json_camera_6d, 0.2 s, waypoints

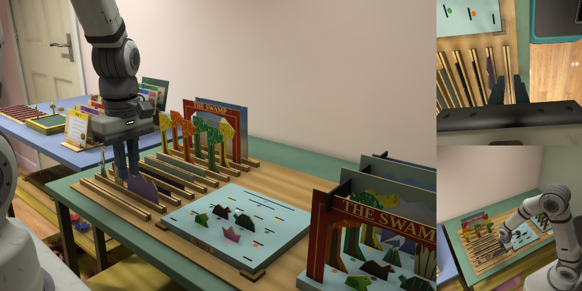R -182 51 759, 2 94 35, -68 27 -68, 16. Base. Camera 411, -1 -94 -34
{"arm": {"position": [-0.182, 0.051, 0.759], "rotation": [0.732, 0.227, -0.642, -0.681, 0.266, -0.683], "gripper": 0.016}, "base": [0.000, 0.000, 0.000]}

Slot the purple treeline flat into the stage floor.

{"arm": {"position": [-0.181, 0.049, 0.760], "rotation": [0.732, 0.229, -0.642, -0.681, 0.264, -0.682], "gripper": 0.016}, "base": [0.000, 0.000, 0.000]}
